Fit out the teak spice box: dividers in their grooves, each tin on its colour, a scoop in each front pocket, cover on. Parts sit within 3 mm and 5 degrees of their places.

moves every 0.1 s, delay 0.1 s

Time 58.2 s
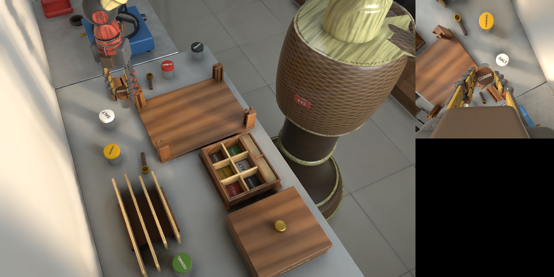C555 R441693425499600500401499515046e521555442

R550498475500504499500
R550498475499504499500
R549498475499504499500
R549498475500505499500
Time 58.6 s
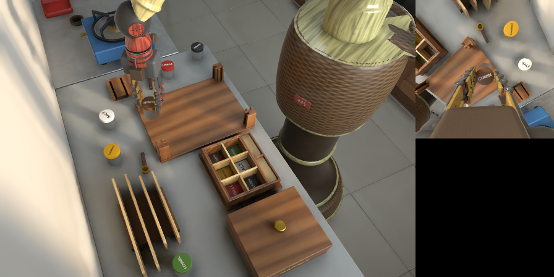C555 R462693414499600500402499521046e532547436

R549498474500505500500
R549498474500504500500
R549499475499504499500
R549501476499504499500
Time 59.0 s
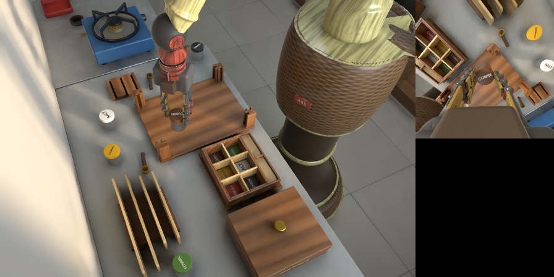C555 R483692402499600501404499528046e543540430

R548505476499504499500
R545508477500504499500
R534514483500503499500
R522520489499502499500
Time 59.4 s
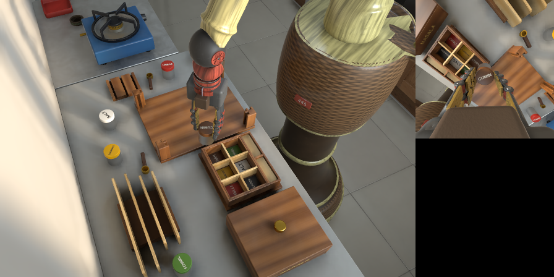C555 R504695392499600501406499534046e552538423

R510519495
R503514500
R500506502
hold
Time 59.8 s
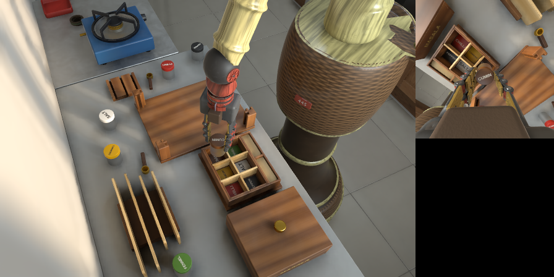C555 R510703388500600500407500536046e551542419

hold
hold
hold
hold
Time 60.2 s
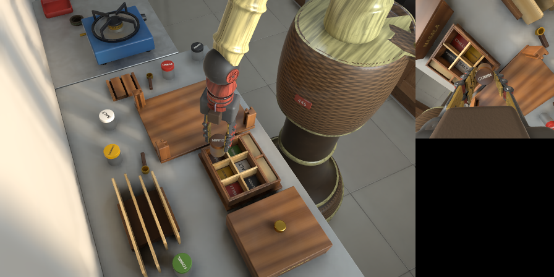C555 R510704388500600500407500536046e551542419

R500499501
R499499501
hold
R500498501
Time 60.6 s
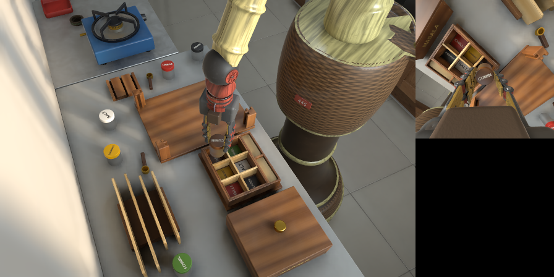C555 R509704388500600500407500536046e551542419

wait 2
R500504501
R500510500
R500515500
R500515500
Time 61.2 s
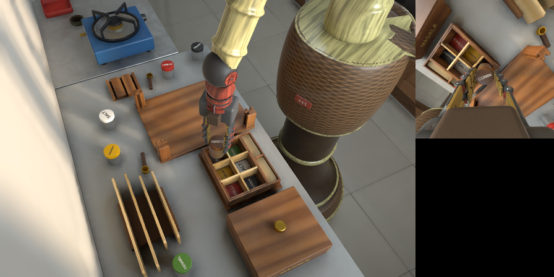C555 R509706389500600500407500536046e549544418

R502515501
R501512501
R501508501
R501503501
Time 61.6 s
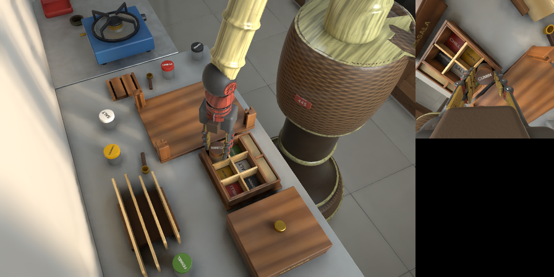C555 R509714388500600500407500536046e546549416

R501501501
R500502501500500500510
R500501501500500500509
hold
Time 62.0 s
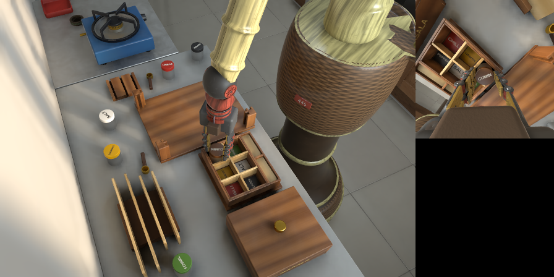C555 R509715388500600500407500536046e545551415

hold
hold
hold
hold
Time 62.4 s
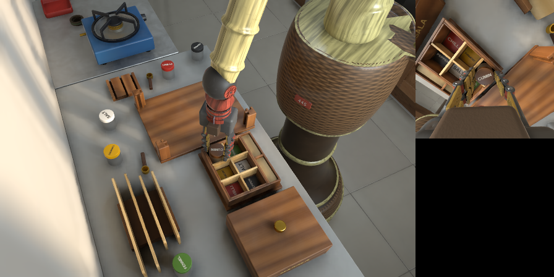C555 R509716388500600500407500536053e545551415

hold
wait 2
R501490500
R500481498
R496475487500495500500
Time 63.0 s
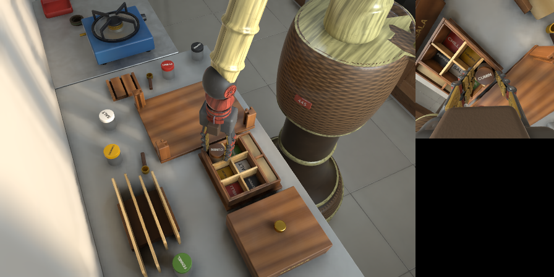C555 R509714388500600500407500536055e546550415

R492474473500489500513
R488481460500486500500
R487489452500484500500
R486495450500482500500
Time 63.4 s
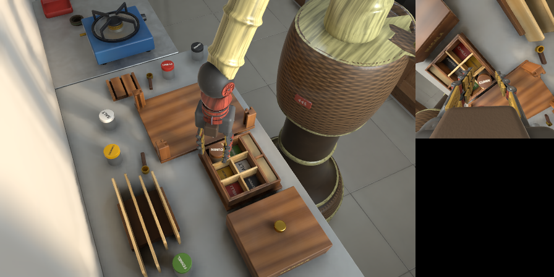C555 R506705377500600500403500523055e549546413

R485496450500482500500
R486497451500483500500
R486498451499483500500
R486498451499483500500
